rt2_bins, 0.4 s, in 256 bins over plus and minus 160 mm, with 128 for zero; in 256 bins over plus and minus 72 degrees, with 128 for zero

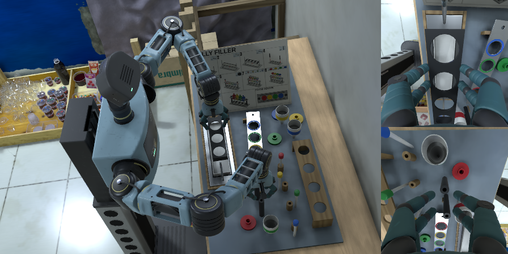R 477 -109 151, 1 0 -100, -100 -9 -1, 32, tips 19 -24 131, 19 24 131, -19 24 131, -19 -24 131. L 320 224 149, 0 -1 -100, 100 9 0, 52, tips 18 34 131, 19 -34 131, -19 -34 131, -19 34 131. Base. Camera 433 -915 1601, -12 61 -79, 99 1 -14

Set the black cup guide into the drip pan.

0 128 128 128 128 128 128 181 128 128 128 128 128 128 128 128 128 128 128 128 128 128 96 128 128 128 170 128 128 128 128 128 128 128 128 128 128 128 128 128 128 128
